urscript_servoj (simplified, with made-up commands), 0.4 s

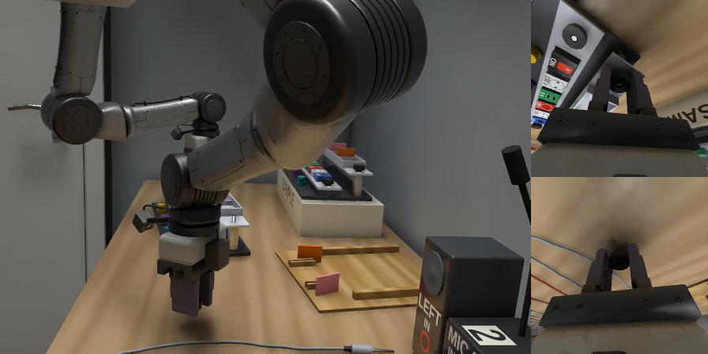R joints 36 47 -118 119 15 -65 -33, 135 -213 38, 0 0 -100, 70 71 0, 26. L joints -14 4 19 111 8 -99 97, 290 369 85, 0 0 -100, 91 41 0, 25. Torso joints 551. Camera -14 -864 362, 35 91 -21, 94 -34 6
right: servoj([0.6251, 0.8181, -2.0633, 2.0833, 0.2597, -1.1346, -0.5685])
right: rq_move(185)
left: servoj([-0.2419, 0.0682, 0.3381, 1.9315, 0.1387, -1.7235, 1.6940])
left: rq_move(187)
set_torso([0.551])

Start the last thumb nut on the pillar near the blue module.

right: servoj([0.8382, 0.6202, -2.1653, 2.1510, 0.4322, -1.2513, -0.9294])
right: rq_move(253)
left: servoj([-0.2421, 0.0677, 0.3384, 1.9299, 0.1394, -1.7232, 1.6943])
left: rq_move(252)
